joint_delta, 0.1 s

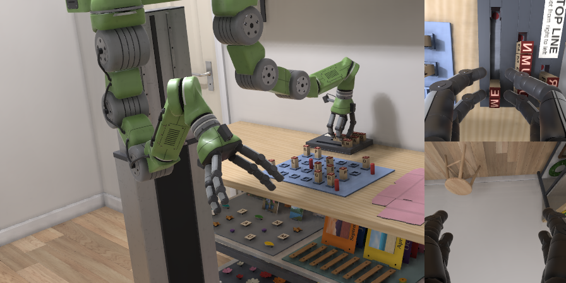R joints 8 -14 46 106 148 113 48, 566 -238 1083, 71 0 -71, 0 100 0, 126, tips 18 -74 147, 18 74 147, -18 74 147, -18 -74 147. L joints 93 22 34 39 132 116 -40, 10 724 867, -16 -1 -99, -5 100 0, 24, tips 18 20 147, 18 -20 147, -18 -21 147, -18 21 147. Torso joints 763. Base. Camera 1406 -957 1518, -76 58 -28, 63 77 -10

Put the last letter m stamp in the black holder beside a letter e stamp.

R501500500500501500500500 L499489535503476542473503t500501500i500498500m500499500r500501500
